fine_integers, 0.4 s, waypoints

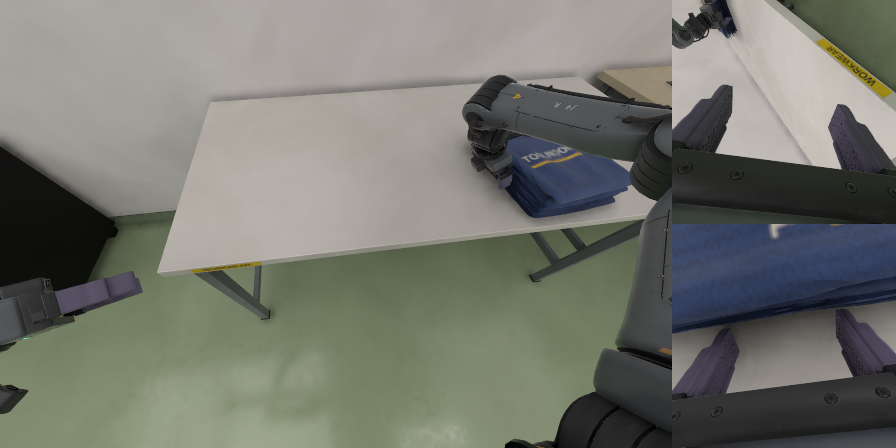R 499 -656 831, -7 -59 -80, -99 11 0, 94. L 459 240 955, 23 -88 -42, 39 48 -79, 94. Base. Head -23 57. Camera 224 -27 1316, 50 -21 -84, -39 -92 0
49928,-65604,83115,17394,-19395,5710,9400,45917,23975,95546,3170,23287,-13910,9363,0,0,0,-3989,9992

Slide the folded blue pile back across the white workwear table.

49825,-67834,83106,17309,-19336,5847,9400,45906,23943,95526,3170,23287,-13914,9363,1,8,-1,-3994,9990
